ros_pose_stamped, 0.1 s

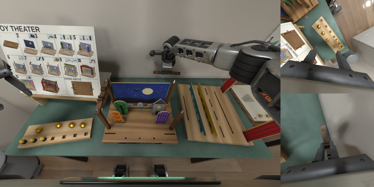R 632 -146 97, 29 -3 -96, 95 -8 30, 17. L 290 374 281, 0 0 -100, -71 71 0, 60. Base. Head 0 52. Camera 115 0 529, 61 0 -79, 0 -100 0
right_pose: {position: {x: 0.6316, y: -0.1459, z: 0.0970}, orientation: {x: 0.728, y: 0.669, z: 0.101, w: 0.110}}
right_gripper: {position: 0.0174}
left_pose: {position: {x: 0.2897, y: 0.3740, z: 0.2808}, orientation: {x: 0.383, y: -0.924, z: 0.001, w: 0.002}}
left_gripper: {position: 0.0600}
base: {forward: 0.0000, left: 0.0000, turn_left: 0.000}
head: {pan: 0.001, tilt: 0.909}

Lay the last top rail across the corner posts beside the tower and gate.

right_pose: {position: {x: 0.6031, y: -0.1465, z: 0.1452}, orientation: {x: 0.783, y: 0.608, z: 0.082, w: 0.103}}
right_gripper: {position: 0.0003}
left_pose: {position: {x: 0.2896, y: 0.3740, z: 0.2808}, orientation: {x: 0.383, y: -0.924, z: 0.001, w: 0.002}}
base: {forward: 0.0000, left: 0.0001, turn_left: 0.000}
head: {pan: 0.001, tilt: 0.908}
